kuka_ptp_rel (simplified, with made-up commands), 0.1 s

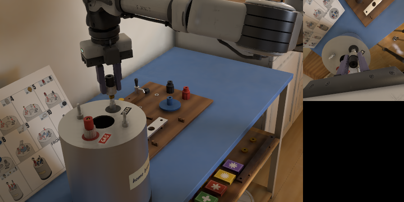R joints -85 109 86 100 71 90 -153, 660 273 324, 0 0 -100, -67 -74 0, 27. Torso joints 630. Base. Camera 215 1001 776, 36 -78 -51, -92 -39 -5

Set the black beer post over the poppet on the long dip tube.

PTP_REL {A1 0.01, A2 -0.18, A3 0.24, A4 0.15, A5 0.21, A6 -0.24, A7 -0.07}
GRIP(0.3)
